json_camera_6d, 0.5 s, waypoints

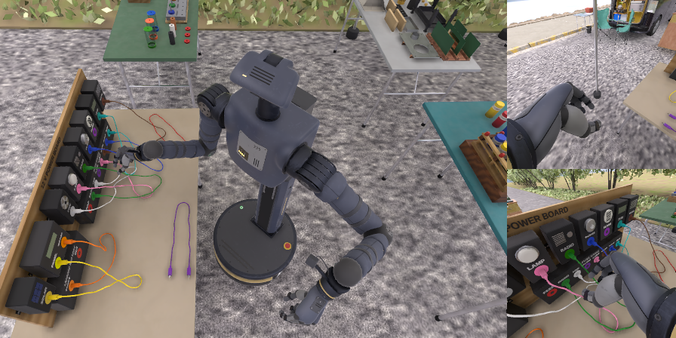R -557 -4 1232, -58 72 39, -58 -69 43, 14, tips 15 26 124, 15 67 126, 6 43 74, -10 40 66, -22 39 60. L 92 400 878, -54 30 78, 36 -76 54, 14, tips 15 -26 125, 15 -67 125, 7 -43 74, -10 -40 66, -21 -39 60. Base. Camera 2057, 6 -56 -82
{"right": {"position": [-0.557, -0.004, 1.232], "rotation": [-0.576, -0.019, -0.817, -0.581, -0.694, 0.425], "gripper": 0.014, "thumb": [0.015, 0.026, 0.124], "index": [0.015, 0.067, 0.126], "middle": [0.006, 0.043, 0.074], "ring": [-0.010, 0.040, 0.066], "little": [-0.022, 0.039, 0.060]}, "left": {"position": [0.092, 0.400, 0.878], "rotation": [-0.760, -0.577, -0.301, 0.360, -0.758, 0.544], "gripper": 0.014, "thumb": [0.015, -0.026, 0.125], "index": [0.015, -0.067, 0.125], "middle": [0.007, -0.043, 0.074], "ring": [-0.010, -0.040, 0.066], "little": [-0.021, -0.039, 0.060]}, "base": [0.000, 0.000, 0.000]}

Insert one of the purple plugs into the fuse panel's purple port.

{"right": {"position": [-0.445, 0.147, 1.213], "rotation": [-0.248, 0.220, -0.943, -0.924, -0.345, 0.162], "gripper": 0.014, "thumb": [0.014, 0.026, 0.124], "index": [0.015, 0.067, 0.126], "middle": [0.006, 0.043, 0.073], "ring": [-0.010, 0.041, 0.065], "little": [-0.022, 0.039, 0.060]}, "left": {"position": [0.092, 0.400, 0.878], "rotation": [-0.760, -0.577, -0.301, 0.360, -0.758, 0.544], "gripper": 0.013, "thumb": [0.015, -0.026, 0.125], "index": [0.015, -0.067, 0.125], "middle": [0.006, -0.043, 0.075], "ring": [-0.010, -0.040, 0.066], "little": [-0.021, -0.039, 0.059]}, "base": [0.000, 0.000, 0.000]}
